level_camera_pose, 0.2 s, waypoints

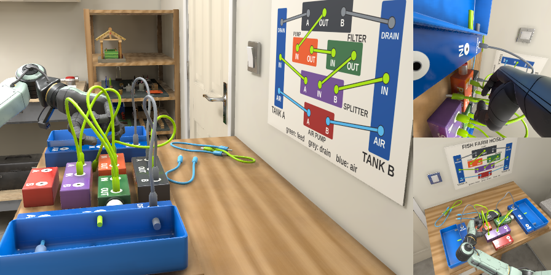R -240 268 982, 36 49 -79, 92 -4 39, 6, tips 22 38 129, 24 74 132, 8 52 89, -13 49 80. Base. Camera 371, 0 25 97, 100 0 0
R440567495536549421592496539006t500500500i500500500m500500500r500500500 B500500500

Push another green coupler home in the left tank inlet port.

R441567493537550422592492539006t500499500i499501501m500500499
